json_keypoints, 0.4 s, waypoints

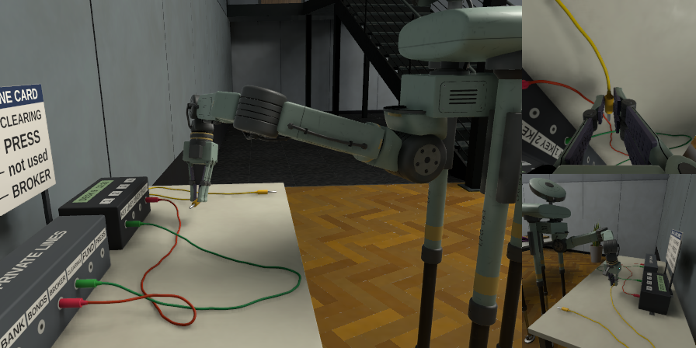R 741 -189 75, 8 30 -95, -97 24 0, 14. Base. Camera 567 922 417, 0 -97 -25, -100 1 -2
{"arm": {"points": [731.4, -224.7, 189.4, 756.9, -192.9, 75.3, 724.1, -184.7, 75.3]}, "base": [0.0, 0.0, 0.000]}

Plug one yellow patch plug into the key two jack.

{"arm": {"points": [744.7, -186.5, 190.0, 776.7, -164.5, 76.0, 761.4, -151.7, 75.9]}}
